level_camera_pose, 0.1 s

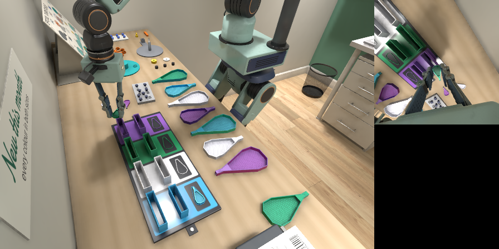R -216 445 531, -1 100 0, -100 -1 -3, 24. Base. Camera 543, 2 68 73, 100 -3 0
R446611383499600500400499497024 B500500500

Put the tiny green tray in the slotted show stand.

R461611377499600500402500480020
